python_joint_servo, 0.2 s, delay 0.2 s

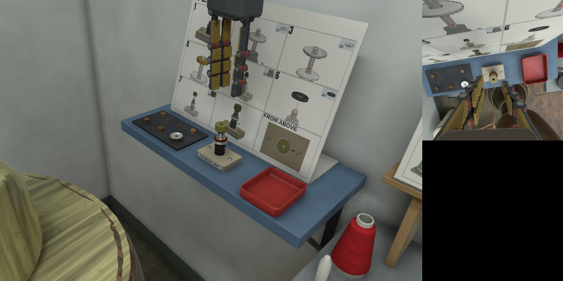R joints 1 14 9 115 0 40 19, 522 -9 172, 1 0 -100, -35 -94 0, 36. Torso joints 249. Base. Camera -24 -294 409, 74 43 -51, 52 -85 5
arm.servo_j([0.022, 0.249, 0.162, 2.013, 0.004, 0.707, 0.331])
arm.gripper.move(0.036)
torso.move(0.249)
base.move(0.000, 0.000, 0.000)

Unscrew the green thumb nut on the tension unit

arm.servo_j([0.021, 0.254, 0.190, 2.019, 0.006, 0.669, 0.931])
